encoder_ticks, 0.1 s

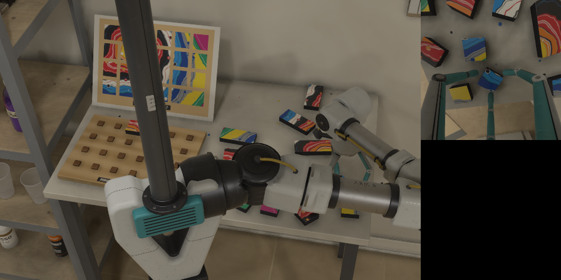R joints 107 121 -112 138 78 -89 85, 240 -529 19, 0 0 -100, 41 -91 0, 68, tips 0 -40 199, 35 20 200, -35 20 200. Torso joints 334. Base. Camera -806 60 1356, 70 -15 -70, -26 -96 -6
3262,3419,770,3621,2930,1041,3018,68,0,-40,199,35,20,200,-35,20,200,334,0,0,2048

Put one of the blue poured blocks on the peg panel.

3262,3419,769,3621,2929,1042,3019,60,0,-35,200,29,17,200,-30,18,200,334,0,0,2048
